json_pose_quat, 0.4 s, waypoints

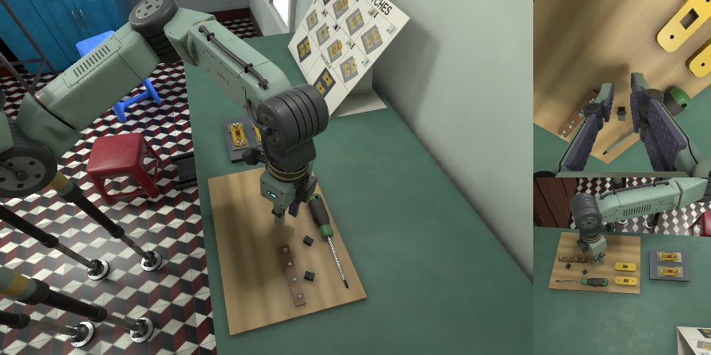R 705 -103 75, -1 0 -100, 66 75 0, 20. Camera 650 -358 552, 5 58 -81, 99 -11 -2
{"arm": {"position": [0.705, -0.103, 0.075], "rotation": [0.004, -0.354, -0.935, 0.000], "gripper": 0.020}}

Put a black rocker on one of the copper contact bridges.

{"arm": {"position": [0.734, -0.202, 0.064], "rotation": [0.000, -0.231, -0.973, 0.001]}}
